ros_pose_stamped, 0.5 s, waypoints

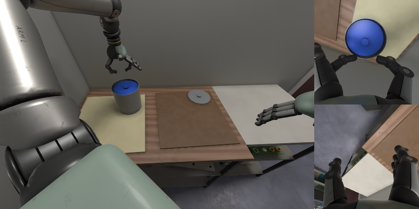R 544 -127 303, 0 0 -100, 0 100 0, 126, tips 0 -75 145, 23 74 147, 0 74 147, -23 74 147. L 446 590 283, 0 1 -100, -88 48 0, 42, tips 0 31 129, 23 -102 129, 0 -29 130, -23 -103 129. Base. Head 40 45. Camera 117 54 630, 54 45 -71, 64 -77 0
right_pose: {position: {x: 0.5441, y: -0.1269, z: 0.3026}, orientation: {x: -0.001, y: -1.000, z: 0.001, w: 0.001}}
right_gripper: {position: 0.1261}
right_thumb: {thumb_x: 0.0000, thumb_y: -0.0753, thumb_z: 0.1451}
right_index: {index_x: 0.0230, index_y: 0.0737, index_z: 0.1467}
right_middle: {middle_x: 0.0000, middle_y: 0.0737, middle_z: 0.1467}
right_ring: {ring_x: -0.0230, ring_y: 0.0737, ring_z: 0.1467}
left_pose: {position: {x: 0.4462, y: 0.5905, z: 0.2834}, orientation: {x: -0.510, y: 0.860, z: 0.003, w: 0.003}}
left_gripper: {position: 0.0423}
left_thumb: {thumb_x: 0.0000, thumb_y: 0.0310, thumb_z: 0.1290}
left_index: {index_x: 0.0230, index_y: -0.1024, index_z: 0.1294}
left_middle: {middle_x: 0.0000, middle_y: -0.0291, middle_z: 0.1304}
left_ring: {ring_x: -0.0230, ring_y: -0.1029, ring_z: 0.1288}
base: {forward: 0.0000, left: 0.0000, turn_left: 0.000}
head: {pan: 0.699, tilt: 0.787}

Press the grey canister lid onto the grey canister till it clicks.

right_pose: {position: {x: 0.5439, y: -0.1265, z: 0.2891}, orientation: {x: 0.000, y: -1.000, z: 0.000, w: 0.000}}
right_index: {index_x: 0.0230, index_y: 0.0736, index_z: 0.1468}
right_middle: {middle_x: 0.0000, middle_y: 0.0736, middle_z: 0.1468}
right_ring: {ring_x: -0.0230, ring_y: 0.0736, ring_z: 0.1468}
left_pose: {position: {x: 0.4460, y: 0.5908, z: 0.2719}, orientation: {x: -0.510, y: 0.860, z: 0.003, w: 0.003}}
left_thumb: {thumb_x: 0.0000, thumb_y: 0.0311, thumb_z: 0.1291}
left_index: {index_x: 0.0230, index_y: -0.1019, index_z: 0.1293}
left_middle: {middle_x: 0.0000, middle_y: -0.0292, middle_z: 0.1304}
left_ring: {ring_x: -0.0230, ring_y: -0.1022, ring_z: 0.1291}
base: {forward: -0.0001, left: 0.0001, turn_left: 0.001}
head: {pan: 0.697, tilt: 0.787}
